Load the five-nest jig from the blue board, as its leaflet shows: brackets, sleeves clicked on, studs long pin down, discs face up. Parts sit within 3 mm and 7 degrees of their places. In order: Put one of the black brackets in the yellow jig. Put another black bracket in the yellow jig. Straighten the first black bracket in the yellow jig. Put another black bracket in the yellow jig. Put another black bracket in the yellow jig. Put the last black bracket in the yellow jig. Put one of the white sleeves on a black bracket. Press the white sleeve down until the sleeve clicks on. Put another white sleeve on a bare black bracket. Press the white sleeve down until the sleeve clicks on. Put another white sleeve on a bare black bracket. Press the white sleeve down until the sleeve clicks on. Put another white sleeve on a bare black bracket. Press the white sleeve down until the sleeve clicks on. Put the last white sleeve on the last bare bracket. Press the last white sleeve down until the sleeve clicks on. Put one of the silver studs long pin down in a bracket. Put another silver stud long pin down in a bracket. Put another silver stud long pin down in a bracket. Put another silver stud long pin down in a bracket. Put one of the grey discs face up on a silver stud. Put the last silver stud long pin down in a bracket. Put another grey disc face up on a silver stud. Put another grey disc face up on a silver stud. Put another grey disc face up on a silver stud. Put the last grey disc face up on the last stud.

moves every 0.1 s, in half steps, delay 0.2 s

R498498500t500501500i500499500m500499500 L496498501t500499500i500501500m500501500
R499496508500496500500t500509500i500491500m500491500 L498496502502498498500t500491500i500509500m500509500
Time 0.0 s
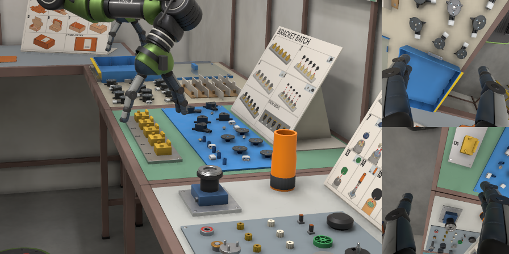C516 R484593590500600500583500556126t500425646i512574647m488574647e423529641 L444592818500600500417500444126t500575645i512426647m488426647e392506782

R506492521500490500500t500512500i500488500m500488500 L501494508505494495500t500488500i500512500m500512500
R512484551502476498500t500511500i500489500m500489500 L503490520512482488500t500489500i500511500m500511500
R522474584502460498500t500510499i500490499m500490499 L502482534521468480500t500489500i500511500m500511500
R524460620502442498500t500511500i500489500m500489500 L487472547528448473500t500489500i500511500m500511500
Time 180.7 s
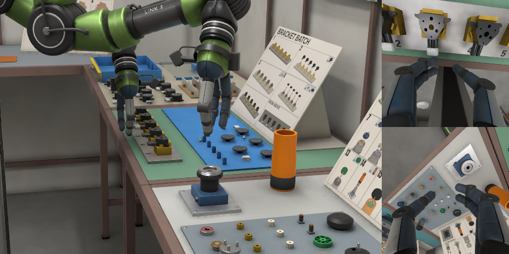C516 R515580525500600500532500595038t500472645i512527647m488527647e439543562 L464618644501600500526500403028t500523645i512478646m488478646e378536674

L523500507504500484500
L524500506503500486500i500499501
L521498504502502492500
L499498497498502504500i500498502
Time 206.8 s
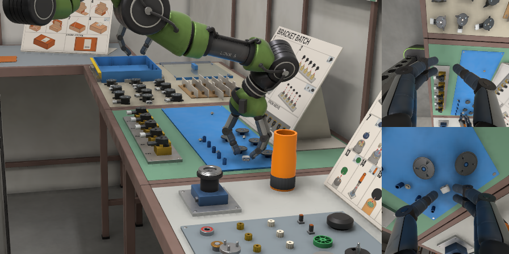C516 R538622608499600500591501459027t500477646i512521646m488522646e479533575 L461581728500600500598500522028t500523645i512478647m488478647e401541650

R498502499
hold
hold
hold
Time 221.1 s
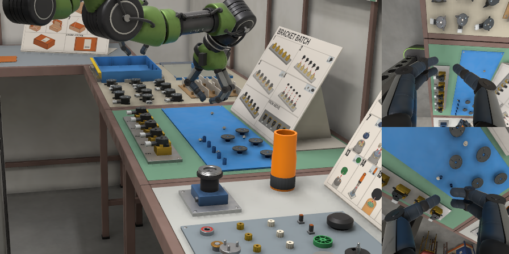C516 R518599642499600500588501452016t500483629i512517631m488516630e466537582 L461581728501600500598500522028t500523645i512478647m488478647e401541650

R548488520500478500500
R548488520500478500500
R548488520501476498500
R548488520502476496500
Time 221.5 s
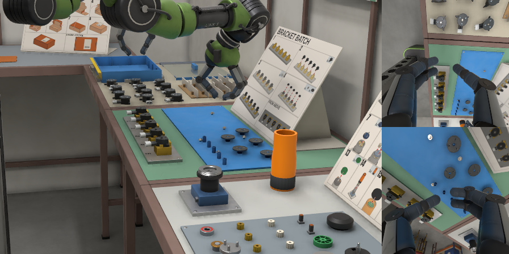C516 R526598645499600500593501464016t500483629i512516631m488516630e475532588 L461581728501600500598500522028t500523645i512478647m488478647e401541650

R548488520502476496500
R546488519501478498500
R543490518500480500500
R535490516499482502500
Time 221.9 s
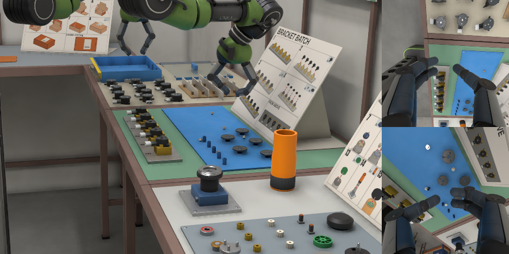C516 R534596649501600501597500477016t500483629i512516631m488516630e483526594 L461581728501600500598500522028t500523645i512478647m488478647e401541650

R526492511499486502500
R515494506
R508496502
hold
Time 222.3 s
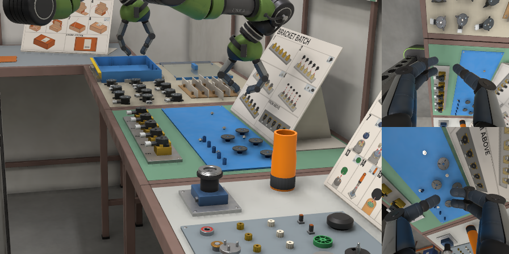C516 R539595652500600501599501486016t500483629i512516631m488516630e489520599 L461581728500600500598500522028t500523645i512478647m488478647e401541650

hold
hold
hold
R496502498 L499502497
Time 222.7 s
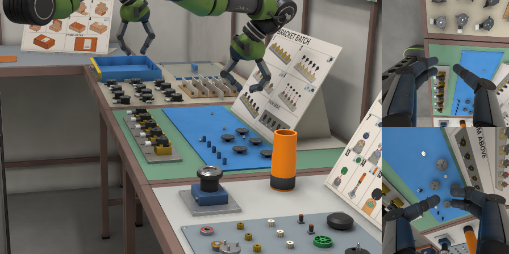C516 R540595652500600500599500487016t500483629i512516631m488516630e490519599 L461581728501600500598500522028t500523645i512478647m488478647e401541650

R496514498e502514501 L498514499e501516503
R496530498e502530501 L498530499e501532503
R499550497e504544502 L498550499e501548503
R499564497e505548503 L499564497e500554500
R499564497e505550503 L499564497e500556500
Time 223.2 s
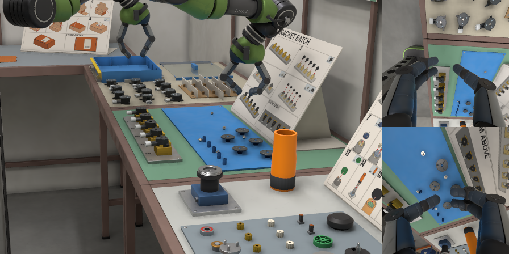C516 R540599652500600500599501487016t500483629i512516631m488516630e490523599 L461585728501600500598500522028t500523645i512478647m488478647e401544650

R498560499e504552502 L499560497e500556500
R498554499e502554501 L498554499e499556502
R498552499e502554501 L496554498e501556503
R498554499e502554501 L496554498e501556503
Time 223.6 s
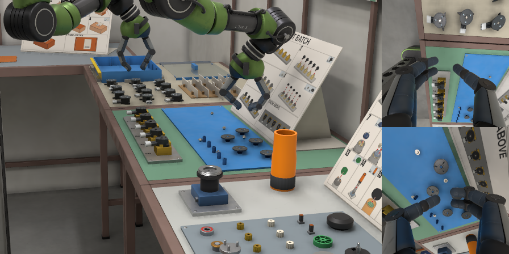C516 R540609652499600500599501487016t500483629i512516631m488516630e490531600 L461595728500600500598500522028t500523645i512478647m488478647e401553650

R499554497e502554501 L499554497e501558503
R499548497e500558500 L499548497e501558503
R499534497e498552499 L499534497e502552505
hold
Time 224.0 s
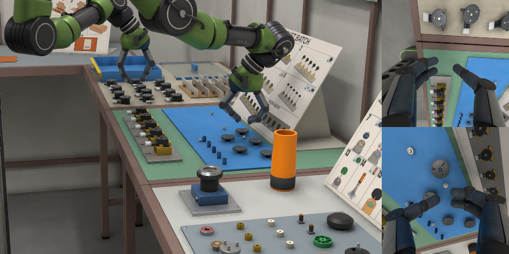C516 R540618652500600500599500487016t500483629i512516631m488516630e490540600 L461604728500600499598500522028t500523645i512478647m488478647e401562650

hold
hold
hold
R499502497500498500500
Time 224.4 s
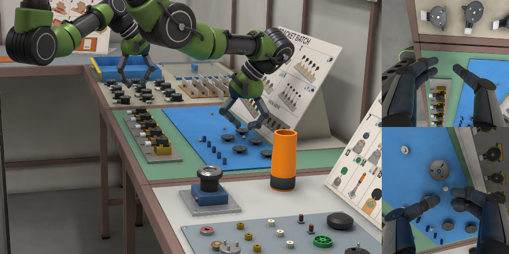C516 R540620652500600500599501487016t500483629i512516631m488516630e490545599 L461606728500600500598500522028t500523645i512478647m488478647e401566650

R499504497500494500500
R499512497498492499500
R499518497499490497500
R499526497
R499528497
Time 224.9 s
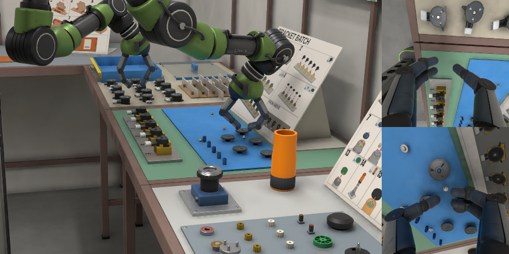C516 R540621652500600500599500490016t500483629i512516631m488516630e491544600 L461606728501600500598500522028t500523645i512478647m488478647e401566650

R499526497500498500500
R499518497
R499510497
hold
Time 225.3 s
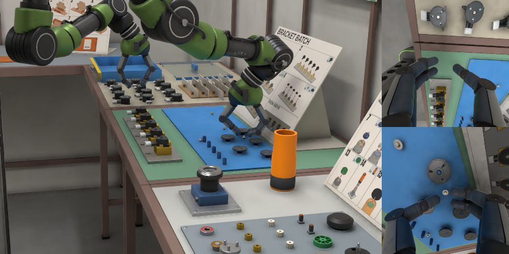C516 R540626652500600500600500492016t500483629i512516631m488516630e492542602 L461606728501600500598500522028t500523645i512478647m488478647e401566650

R498500499
hold
hold
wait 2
Rt500505500i500495500m500495500
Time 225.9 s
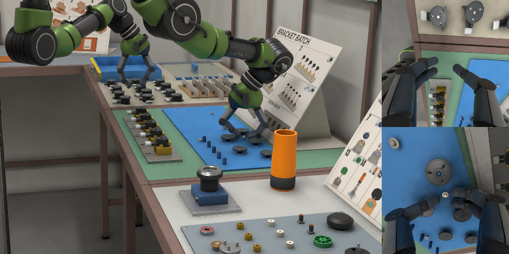C516 R540627652500600500600500492016t500483629i512516631m488516630e493541602 L461606728500600500598500522028t500523645i512478647m488478647e401566650

hold
Rt500505500i500495500
Rt500505500i500495500m500495500
Rt500505500i500495500m500495500
Rt500505500i500495500m500495500
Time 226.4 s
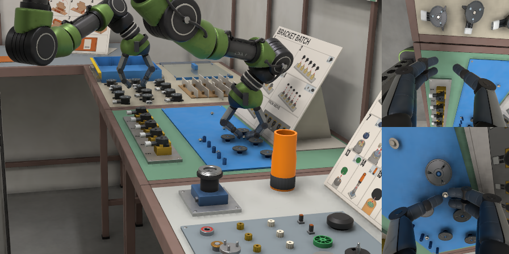C516 R540627652500600500600500492005t500488629i512511631m488511630e493541602 L461606728501600500598500522028t500523645i512478647m488478647e401566650

Rt500499500i500499500m500495500
R497500496t500501499i500499499m500500499
Rt500502498i500499498m500500499
Rt500502499i500499499m500501499
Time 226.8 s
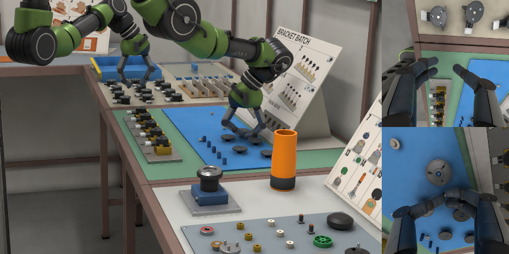C516 R540627652500600500600500492000t500491629i512508631m488506630e493541602 L461606728501600500598500522028t500523645i512478647m488478647e401566650

hold
Ri500498500
hold
hold
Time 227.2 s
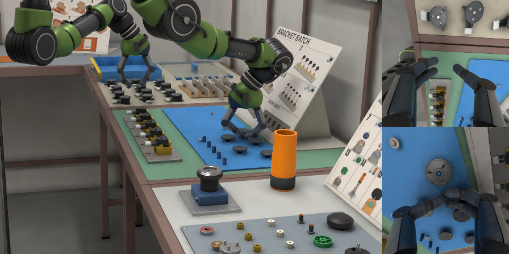C516 R540627652500600500600500492000t500492628i512508630m488507629e493542602 L461606728501600500598500522028t500523645i512478647m488478647e401566650

R499488497505500494500
R496474498511500488500
R489452495519504481500
R480432492524508474500
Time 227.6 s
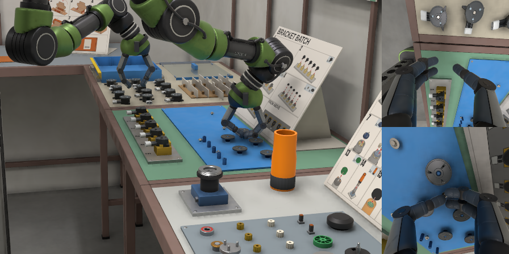C516 R541625652503600502600498492000t500492628i512508631m488507629e490545600 L461607728500600500598500522028t500523645i512478647m488478647e401566650

R469420486530514473500t500502499
R443418480525528482500
R414426474521544495500i500498499
R381446468516560508500m500499500
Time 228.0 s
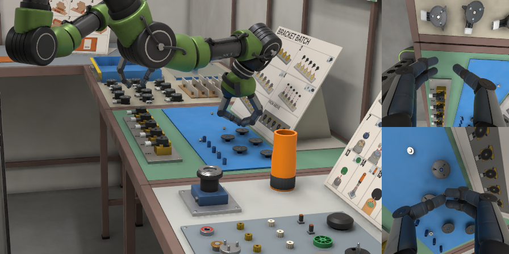C516 R537614651516598515598486484000t500493628i512508631m488507629e475557588 L461606728501600500598500522028t500523645i512478647m488478647e401566650

R357468462516574517500
R340486456512582524500
R334496455509586527500
R334500455503586529500
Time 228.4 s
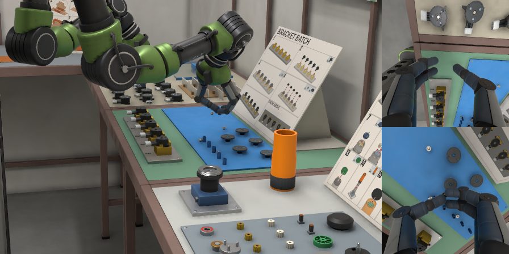C516 R517608645517597516586494450000t500493628i512508631m488506629e456566575 L461606728500600500598500522028t500523645i512478647m488478647e401566650

R340504458499586529500
R359514463493576528500
R384526472486564527500
R418534480482544522500
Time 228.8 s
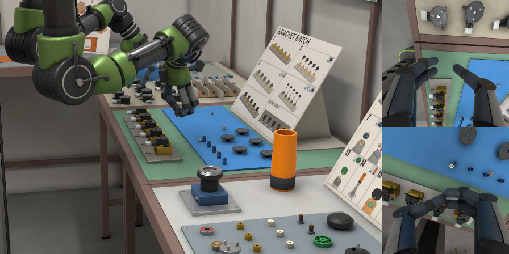C516 R492608638508599510554504416000t500493628i512508631m488506629e436568558 L461606728500600500598500522028t500523645i512478647m488478647e401566650

R450534488480528517500
R476524494486514511500
hold
R496504498496502503500
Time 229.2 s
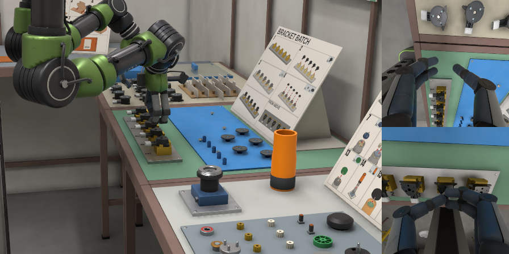C516 R481614636499600499536500407000t500493628i512508631m488506629e433568554 L461606728501600500598500522028t500523645i512478647m488478647e401566650

hold
hold
hold
hold
hold
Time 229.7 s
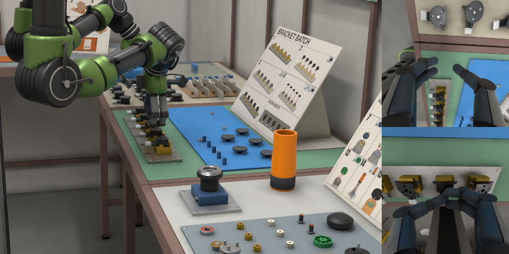C516 R481614636498600497535498406000t500493628i512508631m488506629e434568555 L461606728500600500598500522028t500523645i512478647m488478647e401566650

hold
R498500499
R500504500
R500506500
R500510500
R498512499
R498514499
R499514497
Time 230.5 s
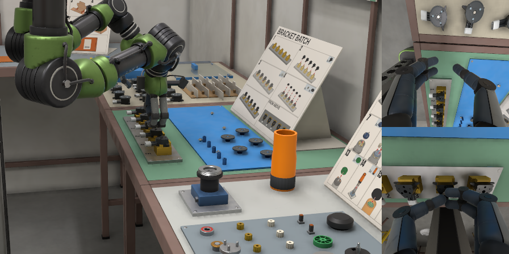C516 R481615636498600497535498406000t500493628i512508631m488506629e434568555 L461606728501600500598500522028t500523645i512478647m488478647e401566650

R498498499
R498494499
hold
hold
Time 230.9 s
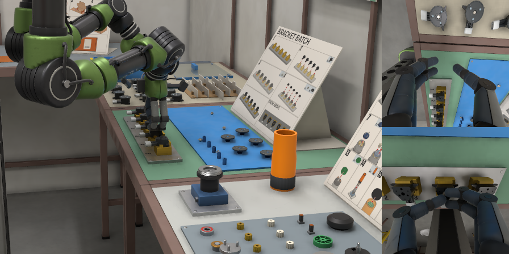C516 R481617636498600497535498406000t500493628i512508631m488506629e434568555 L461606728501600500598500522028t500523645i512478647m488478647e401566650

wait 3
R501498498
hold
R501502498
R499508497
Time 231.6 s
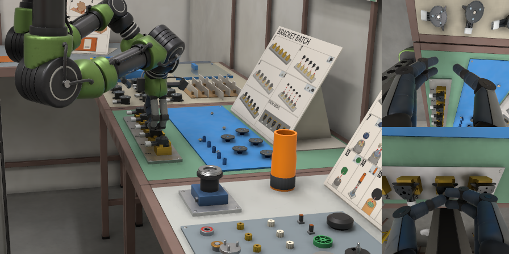C516 R481616636498600497535498406000t500493628i512508631m488506629e434568555 L461606728501600500598500522028t500523645i512478647m488478647e401566650

R499512497
hold
hold
R498498499
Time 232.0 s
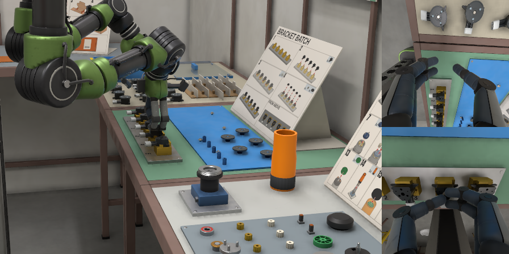C516 R481617636498600498535499406000t500493628i512508630m488506629e434568554 L461606728501600500598500522028t500523645i512478647m488478647e401566650

hold
hold
hold
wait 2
Rt500501500i500499499m500501500
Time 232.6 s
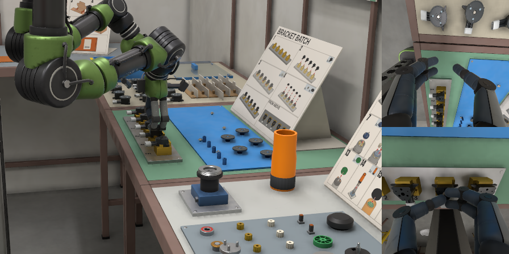C516 R481617636498600497535498406000t500493628i512508631m488506629e434568554 L461606728500600500598500522028t500523645i512478647m488478647e401566650

Rt500496501i500502500m500504501
R498496499t500492501i500507500m500509501
Rt500490501i500509500m500510501
R498496499t500492501
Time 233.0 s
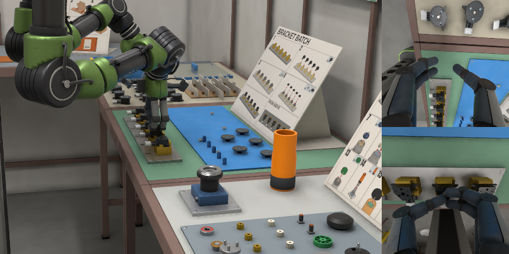C516 R481617636498600497535498406003t500490629i512510630m488509630e434568555 L461606728501600500598500522028t500523645i512478647m488478647e401566650

R500494500
R502486501t500499500
R506474505500502500500
R524462519501504498500
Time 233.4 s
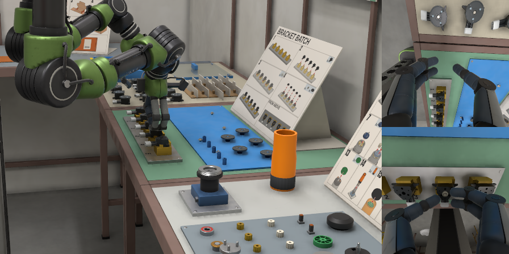C516 R481616636498600497535498406017t500482630i512517630m488517631e434568555 L461606728501600500598500522028t500523645i512478647m488478647e401566650

R546454537501508498500
R575462564501514498500
R600476585501518498500
R619490602501522498500
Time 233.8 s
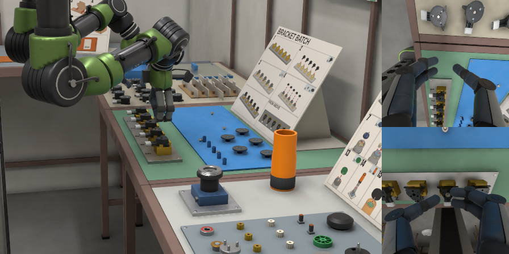C516 R487610641498600498532499405017t500482629i512517631m488517631e439568561 L461606728501600500598500522028t500523645i512478647m488478647e401566650

R628496609502524496500
R630506610504524497500
R628516609504524497500
R615538595504520497500
